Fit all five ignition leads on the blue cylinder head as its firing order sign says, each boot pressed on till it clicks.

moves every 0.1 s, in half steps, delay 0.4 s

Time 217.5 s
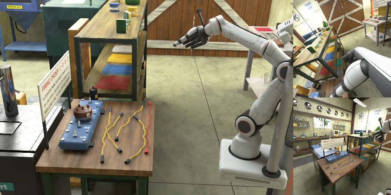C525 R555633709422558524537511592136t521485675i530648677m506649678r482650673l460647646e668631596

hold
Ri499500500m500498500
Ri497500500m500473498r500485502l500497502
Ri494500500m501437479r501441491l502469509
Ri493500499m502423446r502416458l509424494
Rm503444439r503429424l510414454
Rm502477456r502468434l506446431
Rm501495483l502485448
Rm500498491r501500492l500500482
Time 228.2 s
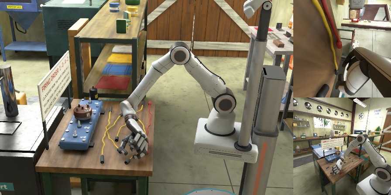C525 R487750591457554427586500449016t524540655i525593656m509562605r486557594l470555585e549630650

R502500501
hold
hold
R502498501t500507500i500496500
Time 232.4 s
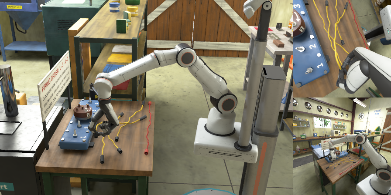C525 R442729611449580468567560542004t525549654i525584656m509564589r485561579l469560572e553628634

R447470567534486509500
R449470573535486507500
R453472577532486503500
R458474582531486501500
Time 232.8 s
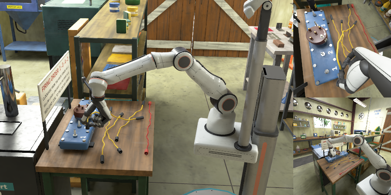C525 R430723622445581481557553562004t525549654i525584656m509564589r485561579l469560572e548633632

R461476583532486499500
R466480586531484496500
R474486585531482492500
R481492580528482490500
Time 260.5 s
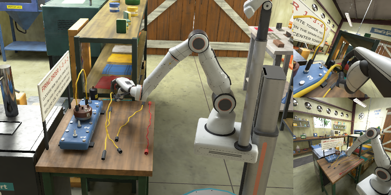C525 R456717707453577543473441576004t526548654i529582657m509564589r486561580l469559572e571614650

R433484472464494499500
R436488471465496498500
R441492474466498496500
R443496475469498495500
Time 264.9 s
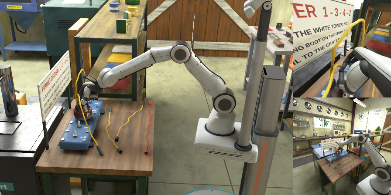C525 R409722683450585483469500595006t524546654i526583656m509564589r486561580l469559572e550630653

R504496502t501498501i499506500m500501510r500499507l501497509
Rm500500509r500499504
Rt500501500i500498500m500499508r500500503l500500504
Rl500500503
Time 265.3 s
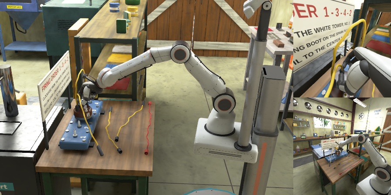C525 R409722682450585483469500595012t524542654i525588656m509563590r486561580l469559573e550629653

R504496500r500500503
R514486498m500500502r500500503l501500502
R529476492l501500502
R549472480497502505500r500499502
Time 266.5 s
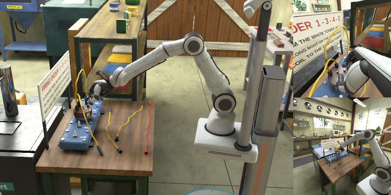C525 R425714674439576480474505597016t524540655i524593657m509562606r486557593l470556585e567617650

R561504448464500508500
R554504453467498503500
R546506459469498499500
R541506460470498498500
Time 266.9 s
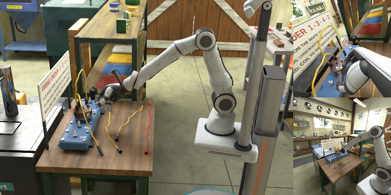C525 R438712662428561467476523595016t524540655i524593657m509562606r486557593l470556585e580610648

R541506456471496494500
R543506452471496491500
R542508450468496488500
R539508446468496483500
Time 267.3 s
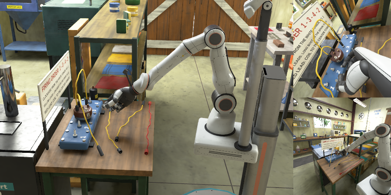C525 R450713651425548454476544586016t524540655i524593657m509562606r486557593l470556585e590607648

R536510449472496476500
R533512445475496471500
R528514447479496467500
R517512450486494466500
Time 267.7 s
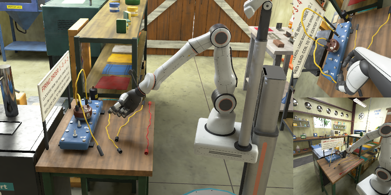C525 R459714640428540443478564574016t524540655i524593657m509562606r486557594l470556585e596606647

R508512455492494464500
R502514458499494463500
R495514461503494463500
R488514467508496463500
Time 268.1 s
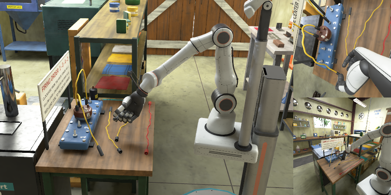C525 R466717628437542435491579560016t524540655i524593657m509562606r486557594l470556585e598606647

R484514469511496465500
R481516472515496467500
R476516476518498469500
R474516477520502470500
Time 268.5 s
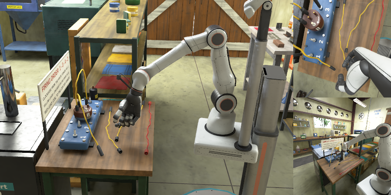C525 R468721618452556432511580559016t524540655i524593657m509562606r486557594l470556585e589607645

R473518479521504473500
R473520482521506473500
R473520483522508475500
R473520483523512478500
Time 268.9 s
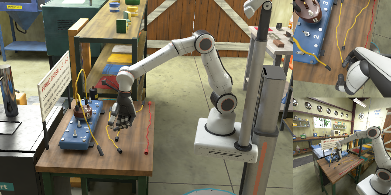C525 R465725613470574440530567568016t524540655i524593657m509562606r486557594l470556585e573614641

R476522485522516480500
R478524486519520481500
R482528486516518486500
R487530486511512492500
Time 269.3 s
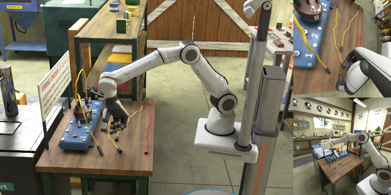C525 R460730610484588455546547576016t524540655i524593657m509562606r486557594l470556585e555626633

R494520490505506496500
hold
hold
hold
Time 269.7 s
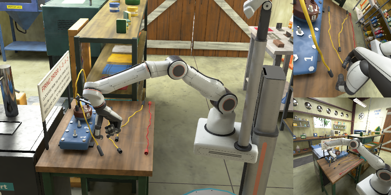C525 R455735608493595471561527574016t524540655i524593657m509562606r486557594l470556585e541643626

R498514499498496499500
R497530496496494498500
R494542495493492496500
R488544496493492496500
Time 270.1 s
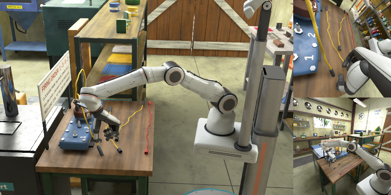C525 R454738606494596474564524573016t524540655i524593657m509562606r486557594l470556585e538648625

R487540500496494498500
R487532502
R489522503
R494514503499500502500
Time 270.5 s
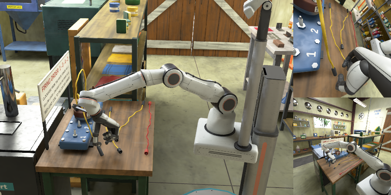C525 R453744605497596471561525575016t524540655i524593657m509562606r486557594l470556585e536652624

R496506503
hold
hold
hold
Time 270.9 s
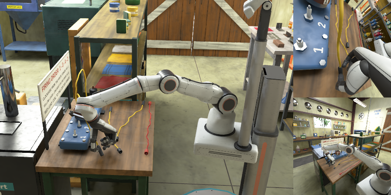C525 R450752605500595469560525576016t524540655i524593657m509562606r486557594l470556585e532660624

R504498500t501505500i501495500
hold
R504498500t500504500i500495500
R504498500t500502500i501495500
Ri501495500
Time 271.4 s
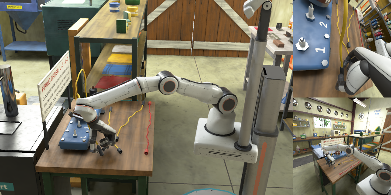C525 R449753605499595469560525576016t524540655i524593657m509562606r486557594l470556585e532660624

R503500499t500502500i501495500
R503500499t500503500i500495500
R504500500t500504500i500495500
R504498500t500503498i500497498m500500499l500500499
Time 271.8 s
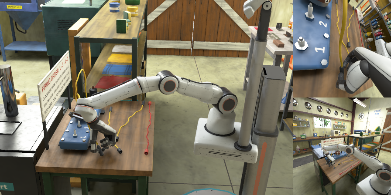C525 R450753605499595469559525576008t525545655i525588657m509562606r486557594l470556585e532660624

Rt501509495i502491494m500500496r500500496l500500497
Rt502516492i503485490m500499495l501500496
Rt502517493i503484491m500500495r500500496l501501496
Rt502517493i503483491m500500495r500500496l501501496
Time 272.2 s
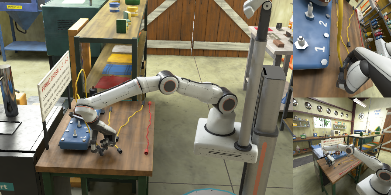C525 R450753605499595469559525576004t525547655i526583657m509562606r486557594l470556585e532660624

Rm500500495r500500496
Rm500500496r500501496l500501497
R504496502i504482490m500500496r500501496l500501497
Rm500500496r500501496l500501497
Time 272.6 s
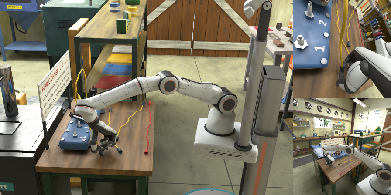C525 R450753605499595469559525576002t525548653i526582656m509561601r486557590l470556581e532660624

Rm500500496r499501496l500501497
hold
Rm500501497r499501498l500501497
R502488510m500502498r500502498
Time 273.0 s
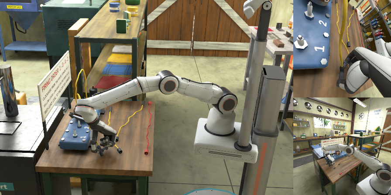C525 R450753605499595469559525576002t525548654i526582657m509562595r486558585l470558577e532660624

R499472524
R497458548503496504500
R497452575508490511500
R498452591512486515500
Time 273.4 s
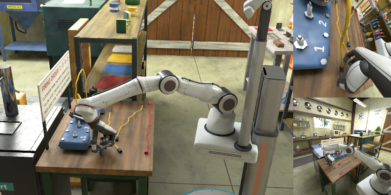C525 R450753605499595469559525576001t524549653i531581657m509562591r486559581l469559574e532659624

R497456597516482517500
R495460601518482518500t504516493r499501499
R494462603517482520500
R492466602517484520500
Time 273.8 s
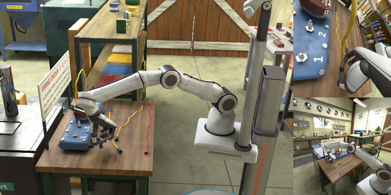C525 R449746615496596471556526579002t524549653i531581657m509563589r486560580l469559572e535651628

R489468603516484517500
R488468602514486516500
R485468603514486516500t505516493
R483470602514486516500
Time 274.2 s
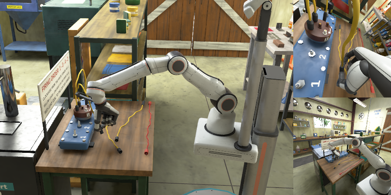C525 R447737637486597480541524588002t524549653i531581657m509563589r485561579l469559572e544636635

R482472603514486516500
R480472603512488515500
R478472603512488515500
R474476602511488517500
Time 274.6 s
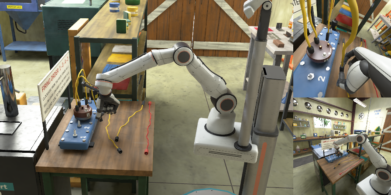C525 R443731660476596487527519594002t524549653i531581657m509564589r485561579l469559572e552628642

R471476602511488517500
R470476601511488517500t505516494i498482489
R465478601510486519500
R462484600510486519500
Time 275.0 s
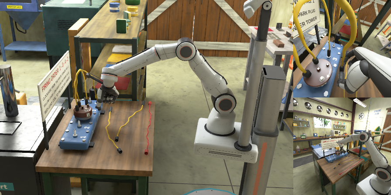C525 R438725682466594492514513598002t525549653i531581657m509564589r485561579l469559572e556624649

R455488599510488519500t504518492i504484490
R457494588507490517500
R460504572
R467514550504500505500i501482489
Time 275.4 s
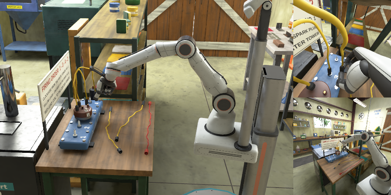C525 R430720704456590495503507600003t527548654i526581657m509564589r485561579l469559572e557624657

R478522529
R489520512501502503500
R497508505i492482488
hold
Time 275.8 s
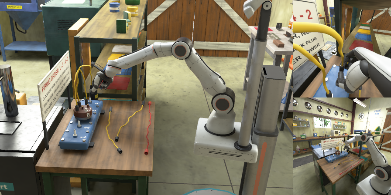C525 R421720723448585494494503600002t527549654i530582657m509564589r485561579l469559572e552629665

hold
R501498498t506517492i503483490
hold
hold
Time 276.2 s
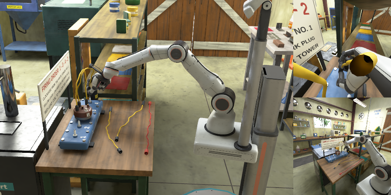C525 R417723728447585495494502600001t525549654i536580657m509564589r485561579l469559572e549633667

R502500496
Rt501518492
R501498498
hold
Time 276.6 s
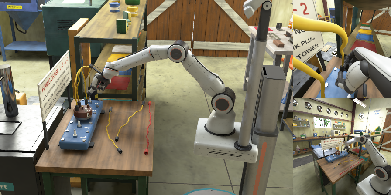C525 R417724728447585496495502600003t529548654i526581656m509564589r485561579l469559572e549633667

hold
R503498499503500499500
R503502499509496496500
R504504500514490490500
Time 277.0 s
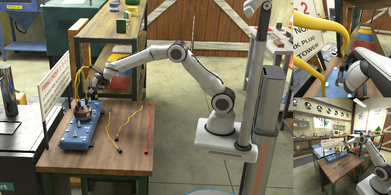C525 R417724727447585496495502600003t528548654i527581656m509564589r485561579l469559572e549634667

R504506500514492491500
R500506500
R500510500
R502510501
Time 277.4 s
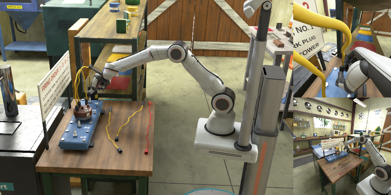C525 R417724727448585497493499600003t528548654i527581656m509564589r485561579l469559572e548634667

R503510499
R503510499
R503510499
R503508499
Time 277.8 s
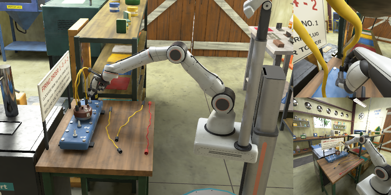C525 R417726728451587501489493599003t528548654i527581656m509564589r485561579l469559572e547635666

R502510501
R500512500
R500506500
hold
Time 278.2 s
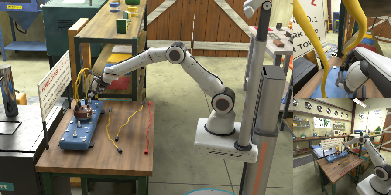C525 R417729727451587501489493599003t528548654i527581656m509564589r485561579l469559572e547635666

hold
R502506501
R502510501t501517492
R502514501
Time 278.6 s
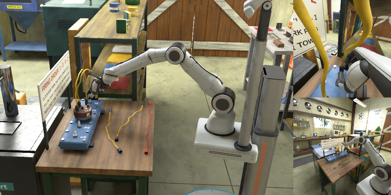C525 R417730727451587501490493599003t528548654i527581656m509564589r485561579l469559572e546636667

R502514501
R502516501
R502520501
R502524501
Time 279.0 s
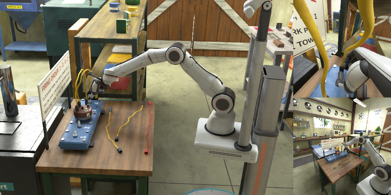C525 R417731727451587501490493599003t528548654i527581656m509564589r485561579l469559572e546636667

R503526499
R503522499
Rt499518493
R503522499
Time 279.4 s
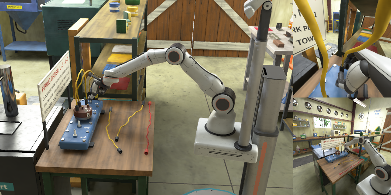C525 R417733727451587501490493599003t527548653i527581656m509564589r485561579l469559572e545637667

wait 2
R503518499t500509497i501491496
R502512501t501500500i500499500
R502508501t500499500i500501500
R503502499t500498500i500502500
R503496499t500498500i500502500
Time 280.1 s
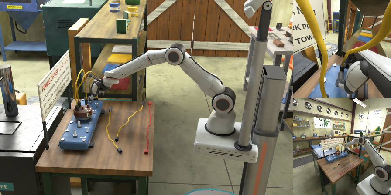C525 R417734727451587501490493599003t527548653i527581655m509564589r485561579l469559572e545637667

R503490499t500497500i500503500
R503490499t498493500i498510500m500499506r500498505l501498505
R503490499t498495501m500498510l500498505
R513482498t498498501i498506501m500498511r500498510l501497508
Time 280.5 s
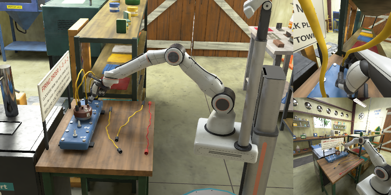C525 R417735727452587501490493599006t528546653i527583656m509564589r485561579l469559572e545638667

R523472494498502499500t498500501m500500509r500498507l500499505
R534464486494508495500m499500506r500500505l501500504
R539464477489514487500r500500503l501500502
R541470469484518483500r500500503l501500502
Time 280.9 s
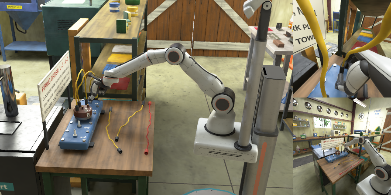C525 R417733727451587501490493599016t526540653i526592656m509562595r485559583l469558576e546637667

R541476465481522481500l501500502
R543482461481524481500m500501501r500499502l501500502
R545484458479522480500
R547486452479522480500l500499501
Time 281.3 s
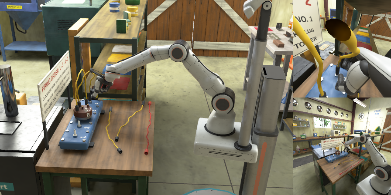C525 R424726724455589500496498600016t524540654i525593657m509561604r486558590l469557581e550631664

R551490450479524480500l500499501
R553494446479524480500
R554496445479522480500
R556496441480522478500
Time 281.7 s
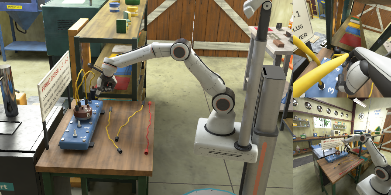C525 R434722716466594494513511598016t524540654i525593657m508562605r486557593l470556584e551629662

R557500437480522478500
R558502436479522480500
R559504434479522480500
R559506434479524480500
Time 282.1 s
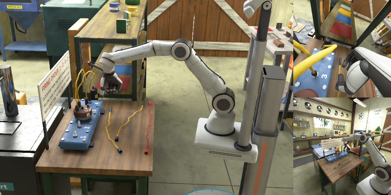C525 R445721704477596485533523592016t524540654i525593657m508562605r486557594l469555585e552628659

R562510433477524479500
R562510433477522479500
R561510430478522477500
R559512429480524478500
